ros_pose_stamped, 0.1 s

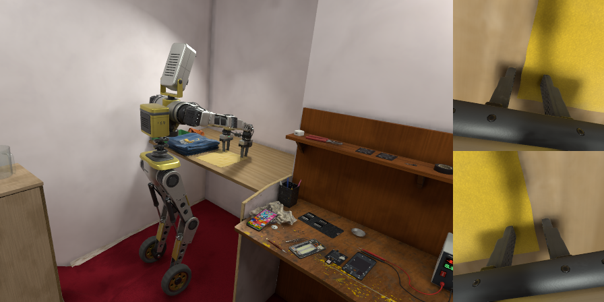R 587 -84 838, -4 5 -100, 98 18 -3, 40. L 554 87 838, -2 -5 -100, -98 -18 3, 38. Base. Camera -720 -1420 1492, 61 72 -32, 77 -63 6
right_pose: {position: {x: 0.5871, y: -0.0843, z: 0.8383}, orientation: {x: -0.639, y: -0.769, z: -0.005, w: 0.030}}
right_gripper: {position: 0.0397}
left_pose: {position: {x: 0.5544, y: 0.0867, z: 0.8382}, orientation: {x: 0.768, y: -0.640, z: 0.009, w: 0.027}}
left_gripper: {position: 0.0378}
base: {forward: 0.0000, left: 0.0000, turn_left: 0.000}

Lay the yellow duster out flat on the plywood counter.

right_pose: {position: {x: 0.5872, y: -0.0843, z: 0.8364}, orientation: {x: -0.639, y: -0.769, z: -0.005, w: 0.031}}
right_gripper: {position: 0.0400}
left_pose: {position: {x: 0.5541, y: 0.0864, z: 0.8356}, orientation: {x: 0.768, y: -0.640, z: 0.008, w: 0.028}}
